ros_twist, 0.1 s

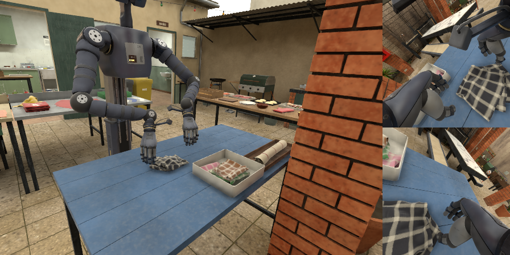R 442 -167 59, 1 0 -100, 72 -69 1, 44, tips 15 17 125, 21 76 125, 4 76 125, -13 77 122, -28 78 109. L 502 24 113, 4 -9 -99, -79 60 -9, 44, tips 15 -17 124, 21 -76 125, 4 -76 125, -13 -77 122, -28 -79 109. Base. Camera 1106 -750 529, -56 76 -32, 79 61 4

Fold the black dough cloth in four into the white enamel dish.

right_twist: {linear: {x: -0.004, y: -0.005, z: -0.019}, angular: {x: -0.04, y: 0.02, z: -0.05}}
right_gripper: {position: 0.031}
right_thumb: {thumb_x: 0.000, thumb_y: 0.000, thumb_z: 0.000}
right_index: {index_x: 0.000, index_y: 0.000, index_z: 0.000}
right_middle: {middle_x: 0.000, middle_y: 0.000, middle_z: 0.000}
right_ring: {ring_x: 0.000, ring_y: 0.000, ring_z: 0.000}
right_little: {little_x: 0.000, little_y: 0.000, little_z: 0.000}
left_twist: {linear: {x: 0.000, y: 0.000, z: 0.000}, angular: {x: 0.00, y: 0.00, z: 0.00}}
left_gripper: {position: 0.044}
left_thumb: {thumb_x: 0.000, thumb_y: 0.000, thumb_z: 0.000}
left_index: {index_x: 0.000, index_y: 0.000, index_z: 0.000}
left_middle: {middle_x: 0.000, middle_y: 0.000, middle_z: 0.000}
left_ring: {ring_x: 0.000, ring_y: 0.000, ring_z: 0.000}
left_little: {little_x: 0.000, little_y: 0.000, little_z: 0.000}
cmd_vel: {linear: {x: 0.000, y: 0.000}, angular: {z: 0.00}}
